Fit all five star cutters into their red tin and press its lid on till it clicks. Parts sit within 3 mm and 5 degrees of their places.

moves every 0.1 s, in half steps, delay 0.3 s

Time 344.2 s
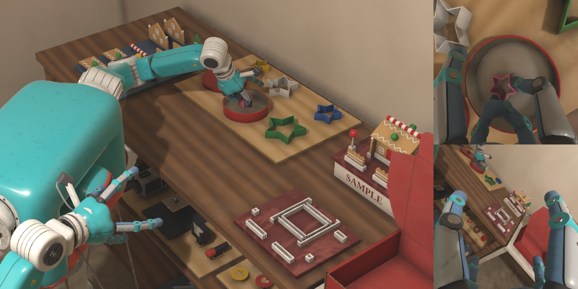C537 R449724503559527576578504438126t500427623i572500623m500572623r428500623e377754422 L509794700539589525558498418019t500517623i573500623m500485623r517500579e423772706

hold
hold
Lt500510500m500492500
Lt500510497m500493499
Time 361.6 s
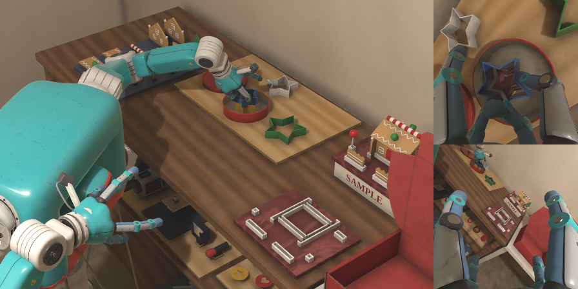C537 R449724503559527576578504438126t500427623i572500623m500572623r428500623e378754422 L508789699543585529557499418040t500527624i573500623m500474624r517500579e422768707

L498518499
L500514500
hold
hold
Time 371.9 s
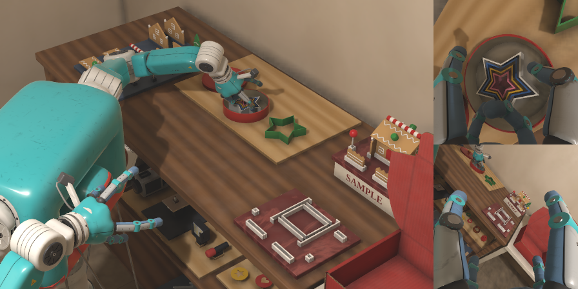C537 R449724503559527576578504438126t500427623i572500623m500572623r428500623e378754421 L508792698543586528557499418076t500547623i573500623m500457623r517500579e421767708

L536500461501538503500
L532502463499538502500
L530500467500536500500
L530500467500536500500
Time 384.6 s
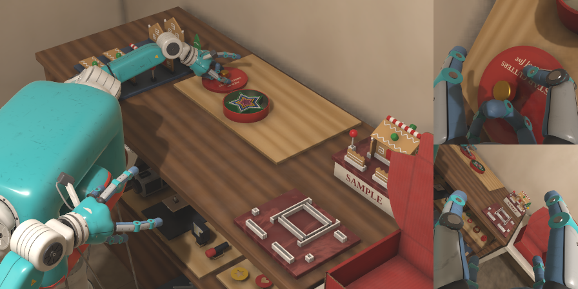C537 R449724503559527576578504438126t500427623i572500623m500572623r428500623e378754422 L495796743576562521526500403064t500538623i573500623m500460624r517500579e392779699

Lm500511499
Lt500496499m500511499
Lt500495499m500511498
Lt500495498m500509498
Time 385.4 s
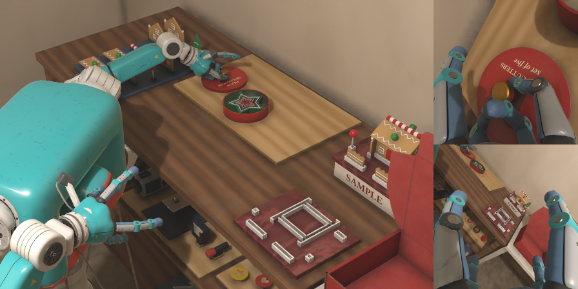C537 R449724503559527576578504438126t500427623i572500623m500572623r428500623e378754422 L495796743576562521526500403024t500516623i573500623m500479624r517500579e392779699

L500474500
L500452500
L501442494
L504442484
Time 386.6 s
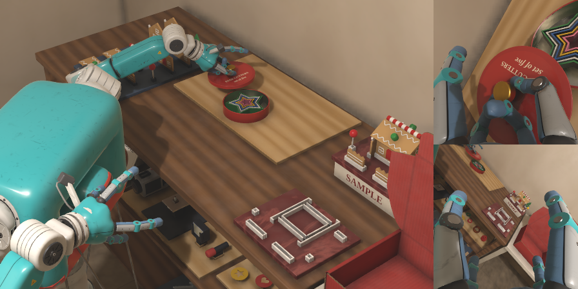C537 R449724503559527576578504438126t500427623i572500623m500572623r428500623e378754421 L501783726576562520526500403023t500518623i573500623m500482625r517500579e394776701

L507504479
hold
hold
hold
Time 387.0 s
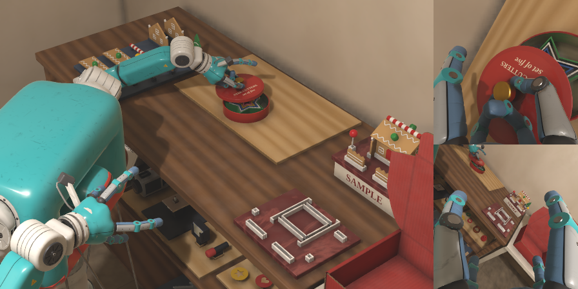C537 R449724503559527576578504438126t500427623i572500623m500572623r428500623e378754421 L507785711576561520526500403023t500518623i573500623m500482625r517500579e399779700

L502496488499500502500
L509498473498500503500
L514498462497500505500
L516500459497500505500
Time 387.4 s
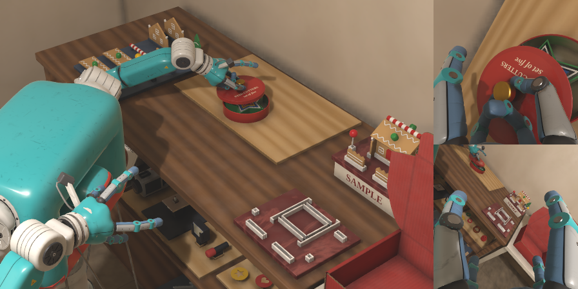C537 R449724503559527576578504438126t500427623i572500623m500572623r428500623e378754421 L507785710576561520526500403023t500518623i573500623m500482625r517500579e399780700

L512502470498500503500
L505506482
L502508492
L499510497
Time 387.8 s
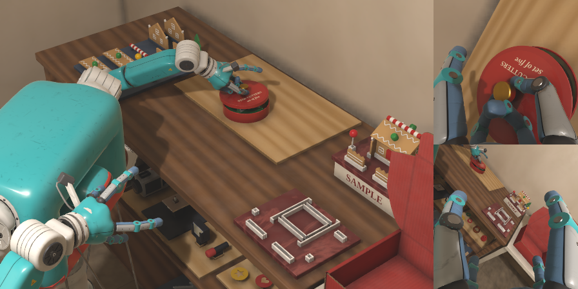C537 R449724503559527576578504438126t500427623i572500623m500572623r428500623e378754421 L510786703574564519526499403023t500518623i573500623m500482625r517500579e404779702

L500510500
L499510502
L497506501
hold
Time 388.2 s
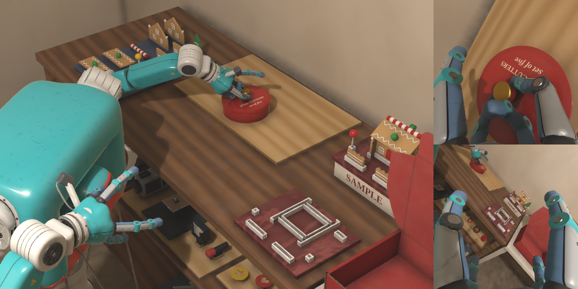C537 R449724503559527576578504438126t500427623i572500623m500572623r428500623e378754421 L511788701574565519526499403023t500518623i573500623m500482625r517500579e405781701

hold
hold
L500506500
L498516499
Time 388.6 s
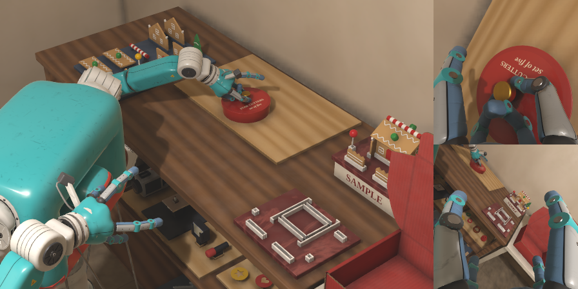C537 R449724503559527576578504438126t500427623i572500623m500572623r428500623e378754421 L511790701574565519526498403023t500518623i573500623m500482625r517500579e404781700

L496522500
L496530500t500497500
L497534498t500496499
L495540497t500494499
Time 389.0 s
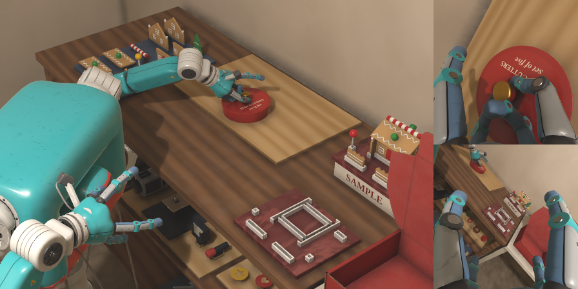C537 R449724503559527576578504438126t500427623i572500623m500572623r428500623e378754421 L511790701574564519526499403022t500518623i573500623m500482624r517500579e404782700

Lt500493498
L496538500t500492498
L496528502t500492497
L496516502
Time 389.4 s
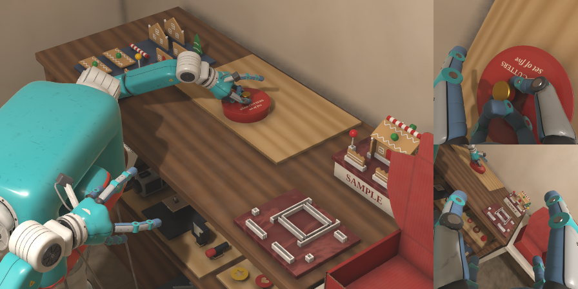C537 R448724502559527576578504438126t500427623i572500623m500572623r428500623e377754422 L511791700576561520526500403022t500518624i573500623m500482624r517500579e403783699

L498506503
L499498502t500500499
L499496502t500500498
Lt500499497
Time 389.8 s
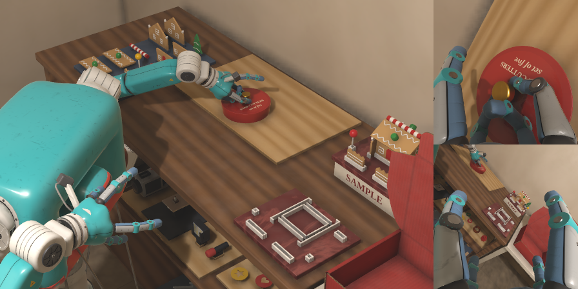C537 R449724503559527576578504438126t500427623i572500623m500572623r428500623e378754422 L511791700575563520525500403022t500517624i573500623m500482624r517500579e403783700

L498498499497500501500t500496496
Lt500493496
Lt500503498m500492500
L498498499t500516500
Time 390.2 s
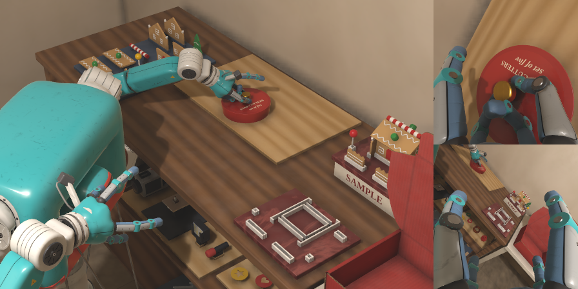C537 R449724503559527576578504438126t500427623i572500623m500572623r428500623e378754421 L511791701574565519526499403023t500520623i573500623m500483624r517500579e404781700

Lm500493499
Lt500520501m500492499
Lt500516500m500490500
Lt500510500m500488501
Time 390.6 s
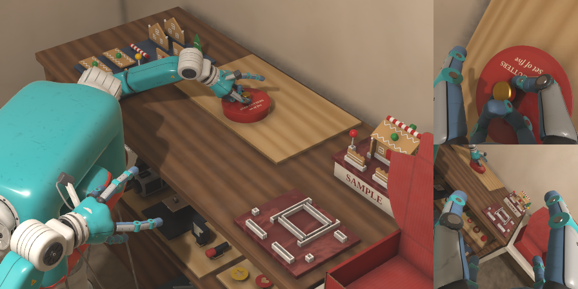C537 R449724503559527576578504438126t500427623i572500623m500572623r428500623e378754421 L511791700574565519526498403030t500523622i573500623m500480624r517500579e404781700

Lm500488501
Lt500500501m500487501
Lm500487500
Lm500486500
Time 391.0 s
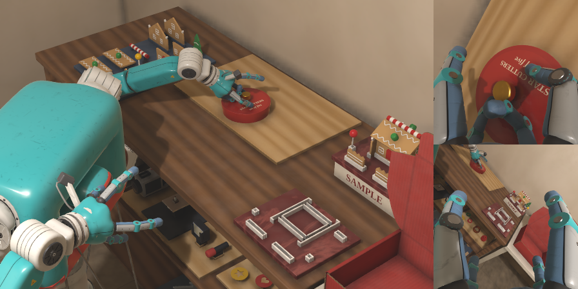C537 R449724503559527576578504438126t500427623i572500623m500572623r428500623e378754421 L511791701574565518526498403061t500544623i573500623m500470623r517500579e404781700

Lm500486499
Lm500486499
hold
Lm500496499
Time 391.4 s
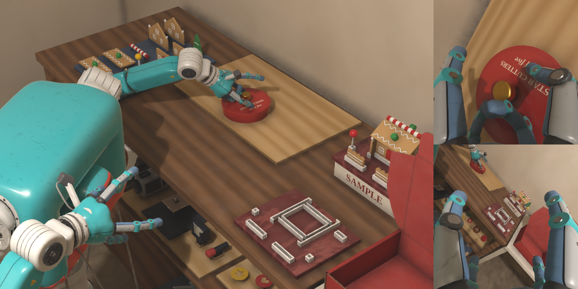C537 R449724503559527576578504438126t500427623i572500623m500572623r428500623e378754421 L511790700574565519526498403073t500545623i573500623m500458624r517500579e404781700

Lm500506500
L500488500
L499472502
L499452506501500498500
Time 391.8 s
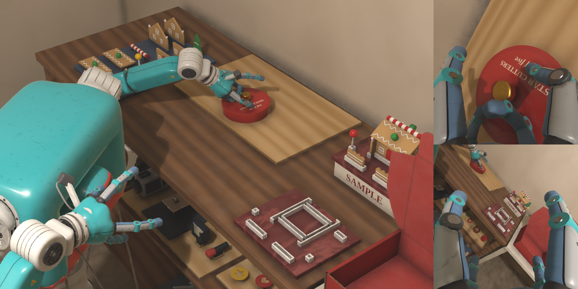C537 R449724503559527576578504438126t500427623i572500623m500572623r428500623e378754421 L511791701574565519526498403085t500544623i573500623m500446623r517500579e404781700

L494438515e509480512
L488432530503500495500
L481436546503500490500
L474444554503500490500
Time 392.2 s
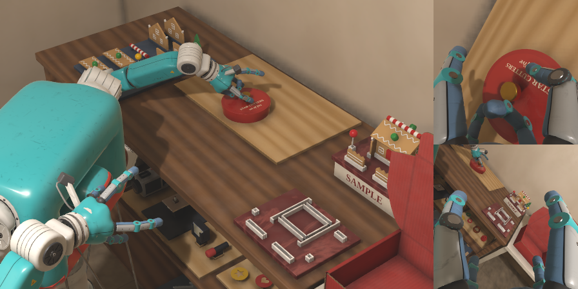C537 R449724503559527576578504438126t500427623i572500623m500572623r428500623e378754421 L510785701574565519526498403078t500544623i573500623m500452623r517500579e405779702

L474448554504500493500
L481458546503498495500
L486470533503498495500
L491482520
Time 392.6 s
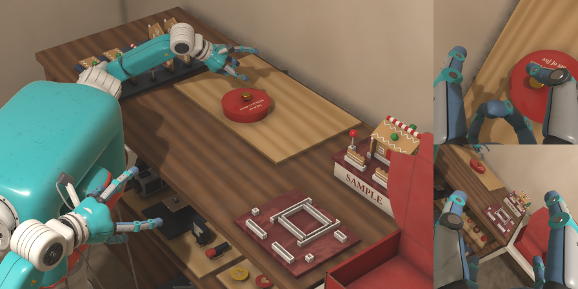C537 R449724503559527576578504438126t500427623i572500623m500572623r428500623e378754422 L507771710577560520526499403078t500544623i573500623m500453623r517500579e403775704

L495492509
hold
L500498500
hold
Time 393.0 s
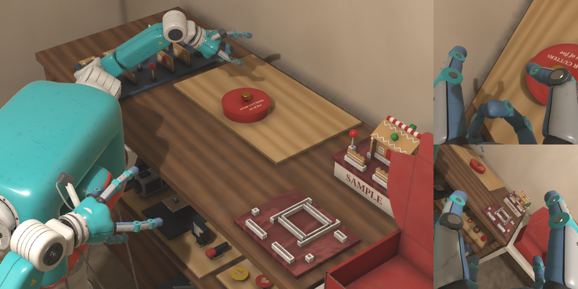C537 R449724503559527576578504438126t500427623i572500623m500572623r428500623e378754422 L503765718579557522526500404078t500544623i573500623m500453623r517500579e400773704

hold
hold
hold
hold
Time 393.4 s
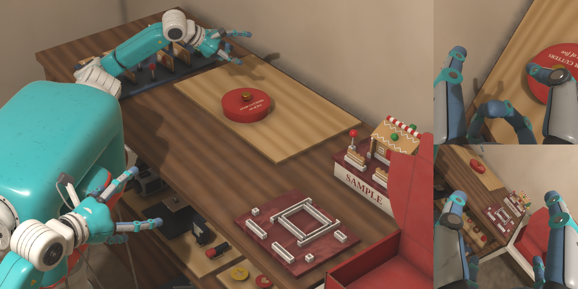C537 R449724503559527576578504438126t500427623i572500623m500572623r428500623e378754422 L503764718579557522527500404078t500544623i573500623m500453623r517500579e400773704

hold
hold
hold
hold
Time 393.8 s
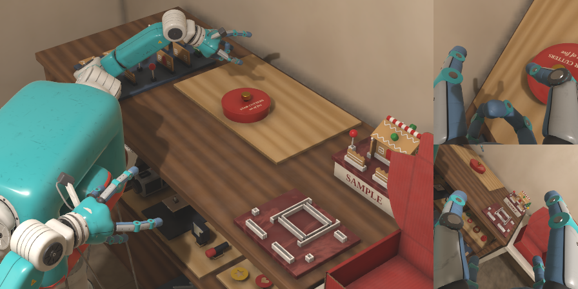C537 R449724503559527576578504438126t500427623i572500623m500572623r428500623e378754422 L503764718579557522527500404078t500544623i573500623m500453623r517500579e400773704

done
